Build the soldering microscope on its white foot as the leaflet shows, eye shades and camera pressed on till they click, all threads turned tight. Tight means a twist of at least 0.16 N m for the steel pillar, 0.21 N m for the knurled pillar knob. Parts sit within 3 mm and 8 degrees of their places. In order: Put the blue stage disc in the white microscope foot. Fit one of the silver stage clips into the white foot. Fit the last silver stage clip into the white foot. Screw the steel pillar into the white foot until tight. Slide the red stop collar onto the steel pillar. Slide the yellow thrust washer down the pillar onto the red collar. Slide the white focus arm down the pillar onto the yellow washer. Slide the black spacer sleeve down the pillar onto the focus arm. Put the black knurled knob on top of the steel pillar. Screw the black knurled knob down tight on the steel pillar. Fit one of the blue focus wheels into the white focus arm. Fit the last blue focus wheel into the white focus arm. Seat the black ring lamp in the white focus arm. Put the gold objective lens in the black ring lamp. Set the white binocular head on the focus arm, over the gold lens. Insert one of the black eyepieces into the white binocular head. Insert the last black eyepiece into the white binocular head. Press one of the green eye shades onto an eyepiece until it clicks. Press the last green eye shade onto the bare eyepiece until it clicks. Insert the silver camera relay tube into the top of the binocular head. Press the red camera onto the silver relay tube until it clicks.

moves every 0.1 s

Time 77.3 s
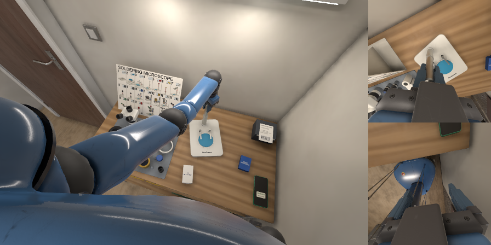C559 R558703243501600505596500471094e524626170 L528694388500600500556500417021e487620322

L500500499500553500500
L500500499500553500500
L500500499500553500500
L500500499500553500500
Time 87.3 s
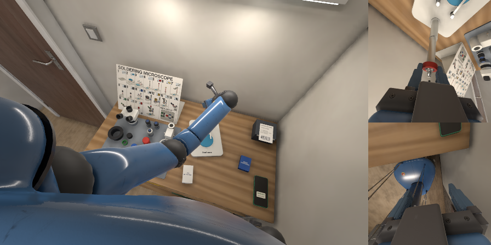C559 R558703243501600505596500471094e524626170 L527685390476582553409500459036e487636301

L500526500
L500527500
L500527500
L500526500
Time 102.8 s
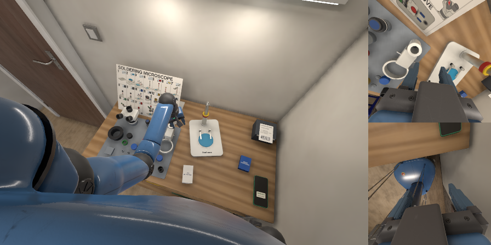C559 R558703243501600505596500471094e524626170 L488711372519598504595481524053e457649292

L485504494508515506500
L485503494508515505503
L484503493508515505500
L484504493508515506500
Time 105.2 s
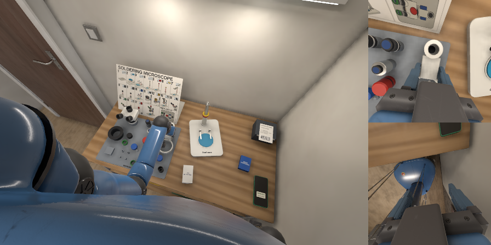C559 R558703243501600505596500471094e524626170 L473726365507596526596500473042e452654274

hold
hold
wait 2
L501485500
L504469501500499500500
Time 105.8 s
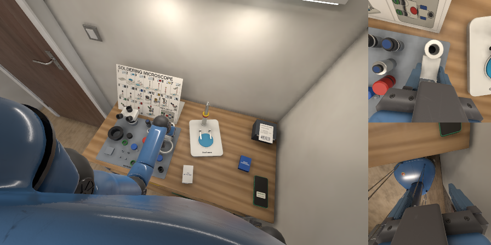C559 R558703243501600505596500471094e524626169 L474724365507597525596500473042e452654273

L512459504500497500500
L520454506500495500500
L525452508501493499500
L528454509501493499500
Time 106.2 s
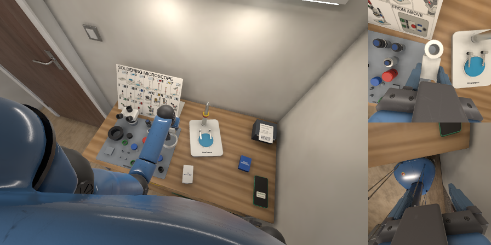C559 R558703243502600505596500471094e524626169 L481705367505597526598500480042e454653276

L529455509501493500500
L528454510501493500500
L528454509500493499500
L528455509500493499500
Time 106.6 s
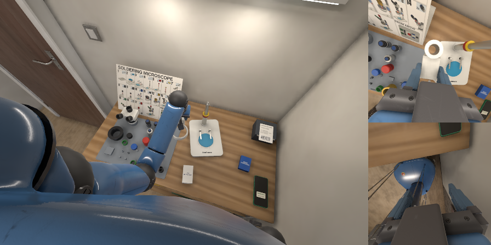C559 R558703243501600505596500471094e524626169 L493686371502597526600500491042e460651285

L528455508501493500500
L528456508501493500500
L525467507501494500500
L519480506501495500500
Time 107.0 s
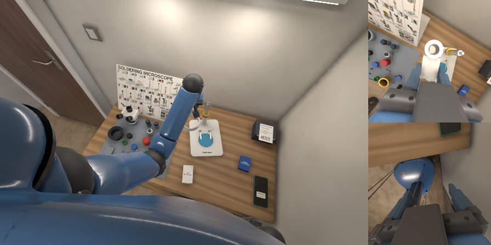C559 R558703243501600505596500471094e524626169 L505669375499596527600500501042e469645296

L510490503
L503495500
hold
hold
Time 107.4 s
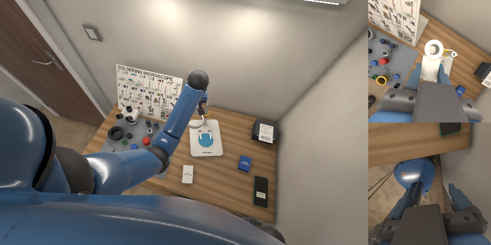C559 R558703243501600505596500471094e524626169 L508667375499596527600500504042e471644297

L500498500
hold
L508498500
L519498500
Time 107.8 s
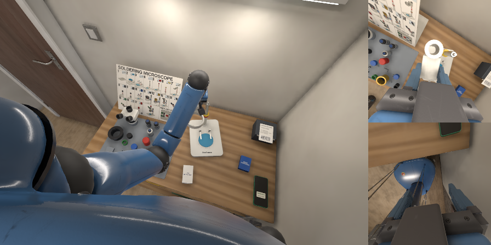C559 R558703243501600505596500471094e524626169 L509667376499596527600500504042e472644298

L528497500
L533497499500500499500
L532498499
L529500499
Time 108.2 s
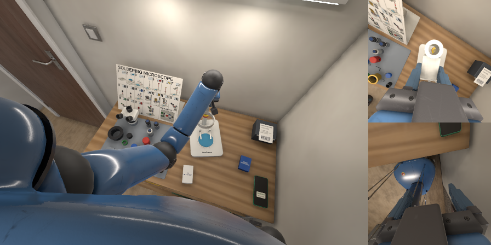C559 R558703243501600505596500471094e524626169 L523667376499596527600500504042e479640300

L521504500
L508512499
L501516499
L499516499
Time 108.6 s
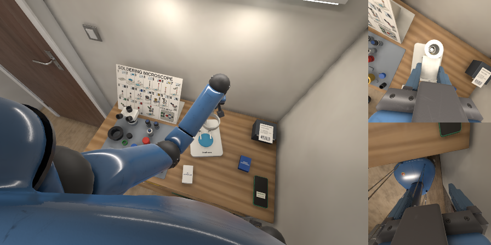C559 R558703243501600505596500471094e524626169 L528673376500596527600499504042e481639300

L499516499
L500523500
L500526500
L500526500
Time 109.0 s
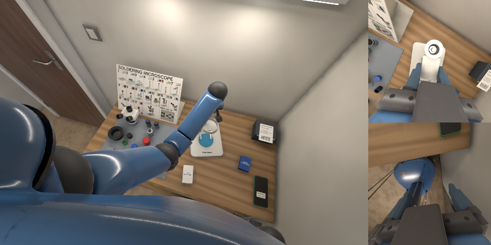C559 R558703243501600505596500471094e524626169 L528683376499596527600500504042e479641299

L500524499
L500522499
L500519499
L500512499
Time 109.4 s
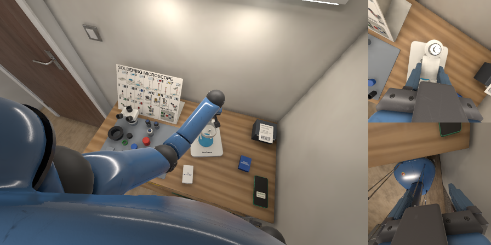C559 R558703243501600505596500471094e524626169 L528694376500596527600499504042e479641298

L500506500
hold
hold
hold
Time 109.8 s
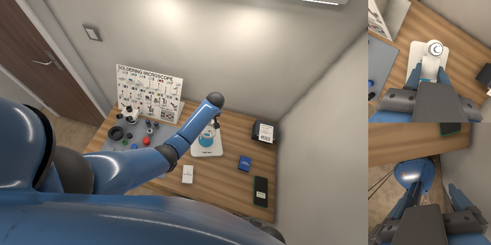C559 R558703243501600505596500471094e524626170 L528696376499596527600500504042e479641298

L500500499499500500510
hold
hold
hold
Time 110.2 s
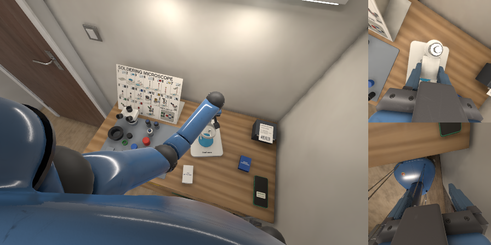C559 R558703243501600505596500471094e524626169 L528696376499596527600500504042e479641298

hold
L500500500
hold
hold
L500489492
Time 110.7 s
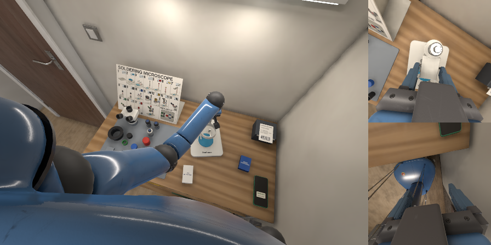C559 R558703243501600505596500471094e524626170 L528696376499596526600500504052e479641298

L499479482
L493481474499501500500
L485489470498501500497
L474503469497500500500
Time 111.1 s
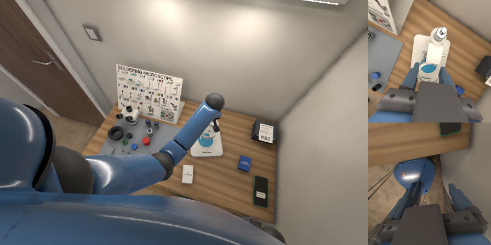C559 R558703243501600505596500471094e524626170 L525688366500597525600499503052e474646291

L466515470496500500500
L464520470495501501500
L464521471495501501500
L464521470496501500500
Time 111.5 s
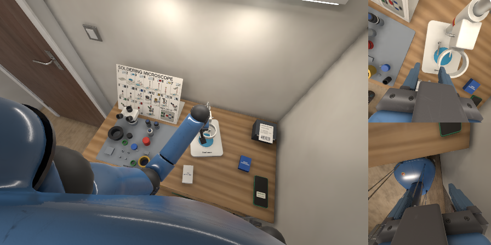C559 R558703243501600505596500471094e524626169 L510696352500598519600500502049e462652278

L464520470496500500500
L464520470496500500500
L464520470495501500497
L463520470495501501500
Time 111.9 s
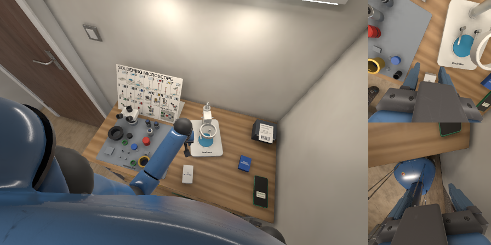C559 R558703243501600505596500471094e524626170 L494705339501599513600499501049e451655264

L464520470496501501500
L464520470496501500500
L464520470496500500500
L464520470496500501500
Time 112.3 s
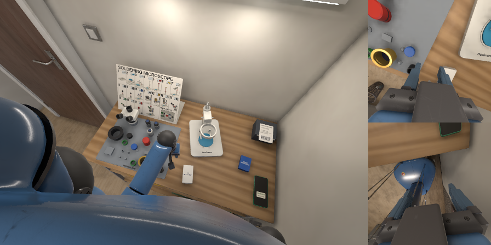C559 R558703243501600505596500471094e524626170 L478714325501600506600499500046e444654249

L465520471496501501500
L472522477496501500500
L480522484497500500500
L489513491
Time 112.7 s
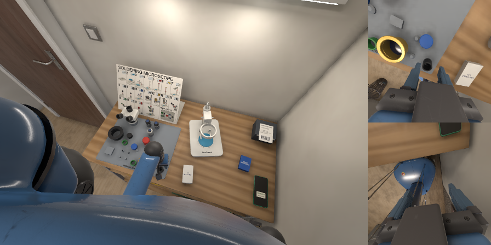C559 R558703243501600505596500471094e524626170 L465724314501600500600499499046e443652239

L497503497500500501500
L500500500
hold
L500501500
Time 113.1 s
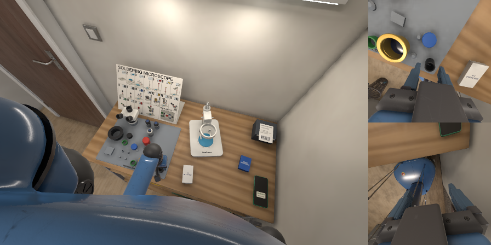C559 R558703243501600505596500471094e524626170 L464725314500600500600500499046e443651238

L500509499
L501517499
L501519499
L501515500
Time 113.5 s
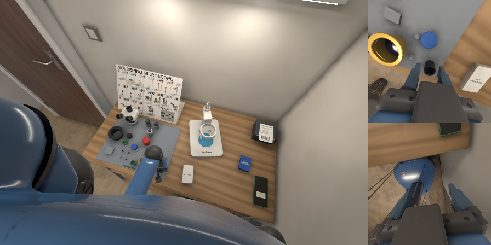C559 R558703243501600505596500471094e524626170 L464731313500600500600500499046e443652239

L500508500
L500502500
L500500500499500500500
L500500500499500500474
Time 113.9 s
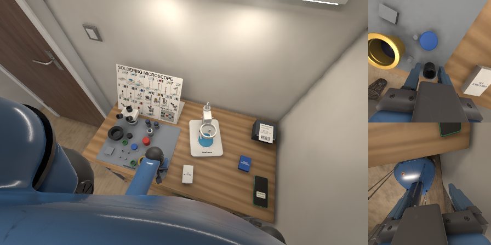C559 R558703243501600505596500471094e524626170 L464733313500600500600500499046e443652240

hold
hold
hold
hold
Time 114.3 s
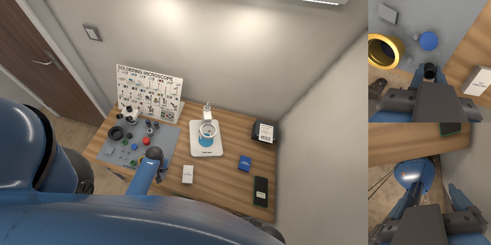C559 R558703243501600505596500471094e524626170 L464733313500600499600500499029e443652240

hold
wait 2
L502485501
L504470505
L513468515500499500500
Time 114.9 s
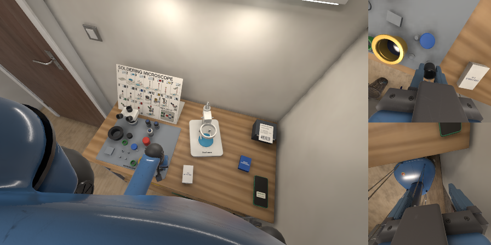C559 R558703243501600505596500471094e524626170 L466725315500600500600500499029e443652239

L523471527
L528473533
L529475535
L530475535
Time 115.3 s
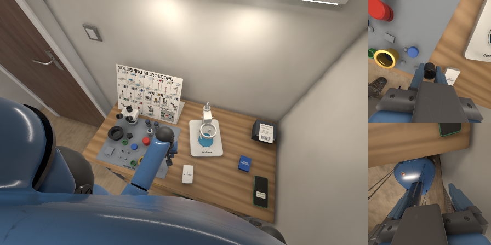C559 R558703243501600505596500471094e524626169 L478713330500600500600500500029e446654254

L530474535500499500500
L529475534
L529475534
L529475534500500499500
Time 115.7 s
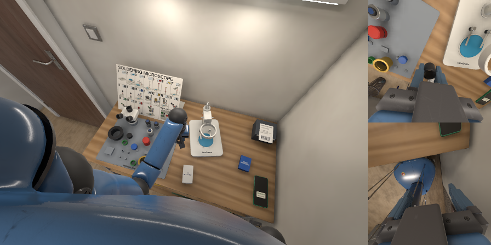C559 R558703243501600505596500471094e524626170 L491702345500600500600500501029e455654272

L530475535
L530475535500499500500
L530475534
L529475534
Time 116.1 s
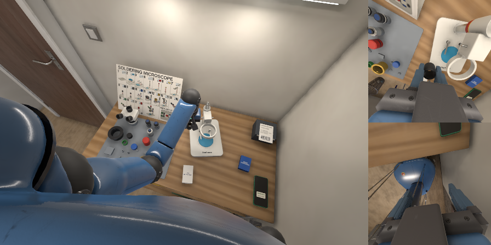C559 R558703243501600505596500471094e524626169 L504691361500600499600500502029e465648290

L529474534
L529474534500499499500
L529475534
L529475535
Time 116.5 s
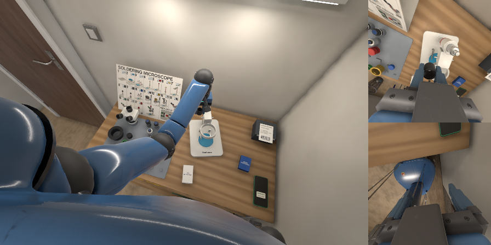C559 R558703243501600505596500471094e524626170 L518680376500600499600500503029e476637307

L529476534
L525485529
L519495522
L510499512
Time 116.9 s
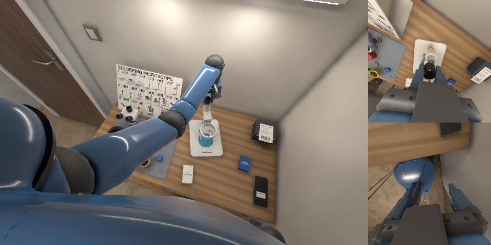C559 R558703243501600505596500471094e524626169 L527675388500600499600500503029e485623320

hold
hold
L499500499500499500500
L500500500
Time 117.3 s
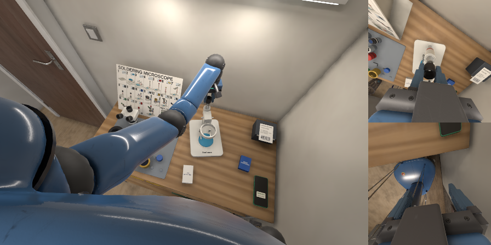C559 R558703243501600505596500471094e524626170 L528675388500600499600500504029e486622321

hold
L501501500
L501507500
L501514500
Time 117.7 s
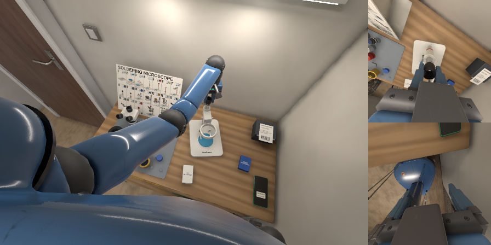C559 R558703243501600505596500471094e524626170 L528677389500600499600500504029e486621321

L500515500
L500514500
L500516500
L499522499
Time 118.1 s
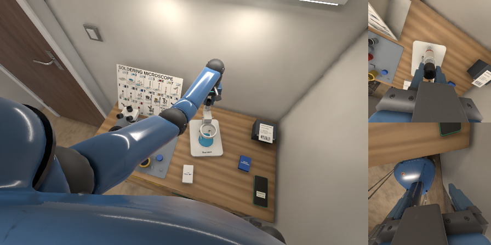C558 R558703243502600505596500471094e525626171 L528681390500600500600500504029e487620323

L499526499500501500500
L500521501
L501508501
hold
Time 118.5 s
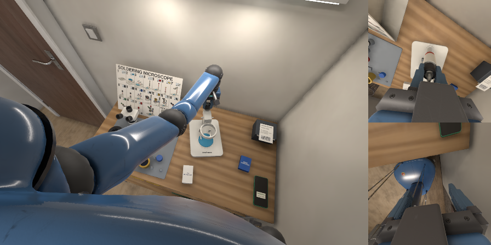C559 R558703243501600505596500471094e524626169 L528688388500600499600500503029e486621321

L500499500
hold
L500501501500500500510
hold
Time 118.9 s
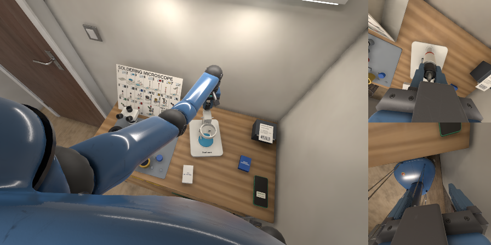C559 R558703243501600505596500471094e524626170 L528688389500600499600500503029e486621321

hold
hold
L500499499
hold
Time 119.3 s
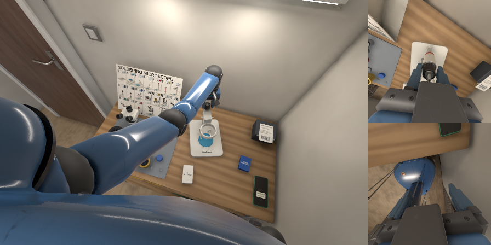C559 R558703243501600505596500471094e524626170 L528688389500600499600500503039e486621321

hold
hold
L501497487
L498495472500499500500
L487498468500495499500
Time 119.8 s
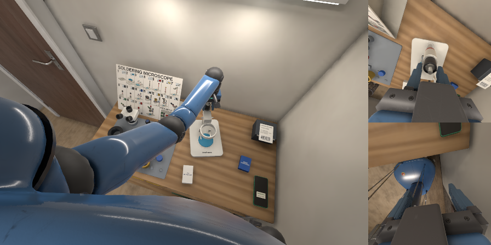C559 R558703243501600505596500471094e524626169 L527687382500600499600500504039e484627315

L474501470499490499500
L461506476498486498500
L453511483498483497500
L451513487497482497500
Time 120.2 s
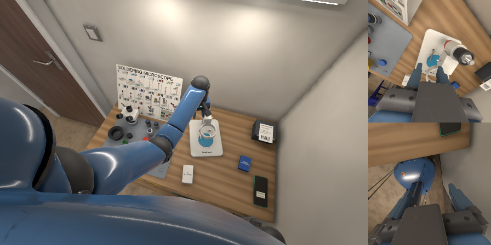C559 R558703243501600505596500471094e524626170 L512689372504600498597497524039e472641304

L451512487497482498500
L452511487498482498500
L453512486498482498500
L452512485498482498500
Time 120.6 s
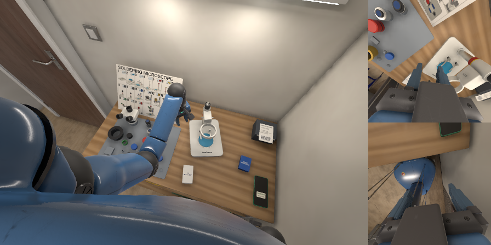C559 R558703243501600505596500471094e524626169 L490695366509600497586494550039e460648293

L452511486498482498503
L452511487498482498500
L452511487498483498500
L452512487498483497500
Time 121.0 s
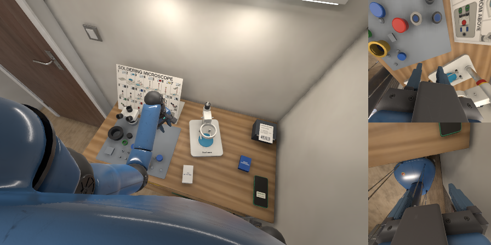C559 R558703243501600505596500471094e524626170 L469700360514599497569493572042e452652283

L452512488498482498500
L454511489498482498500
L456511491498482498500
L459512494498482498500
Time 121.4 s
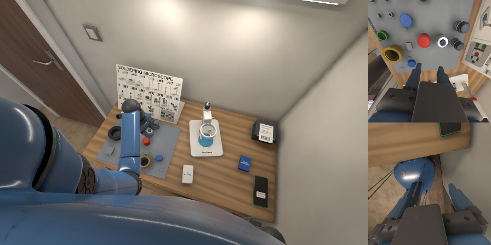C559 R558703243501600505596500471094e524626170 L448705355519598499546492588042e447653277

L463513497498483498500
L466513501498483498500
L469513505498482498500
L472513509498482498500
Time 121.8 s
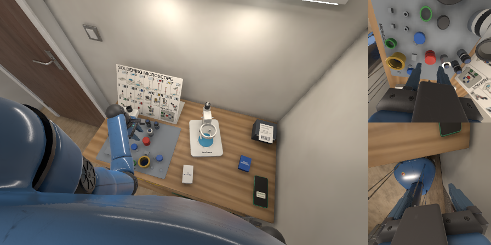C559 R558703243501600505596500471094e524626170 L433711354523597501520494598042e444653278

L475513511498482498500
L477513512498482498500
L478514513498482498500
L478513514498482498500
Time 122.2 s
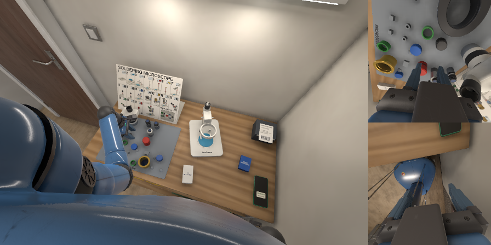C559 R558703243501600505596500471094e524626170 L422717360527596505491497600042e439651284

L478514514499483498500
L481517512499486499500
L485518508499489499500
L492511504500493499500
